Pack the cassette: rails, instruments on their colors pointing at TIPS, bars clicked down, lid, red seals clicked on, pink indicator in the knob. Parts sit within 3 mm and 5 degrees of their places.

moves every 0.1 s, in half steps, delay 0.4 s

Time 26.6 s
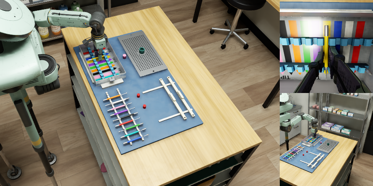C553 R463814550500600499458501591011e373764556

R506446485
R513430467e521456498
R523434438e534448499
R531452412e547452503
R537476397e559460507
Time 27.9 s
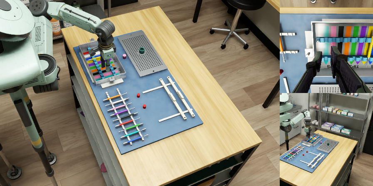C553 R478798508500600500458500591019e400745557

R531540420e603528488
R518540449e568530493
R509532477
R502518494
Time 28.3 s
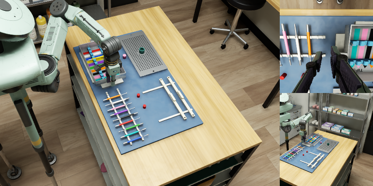C553 R485802489500600501458499591019e426747556

hold
hold
hold
R500510500
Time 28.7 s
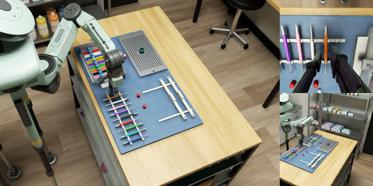C553 R488809482500600500458500591019e435751556

R502520501
R502524501
R500522500500502500480
R500516500
R500508500
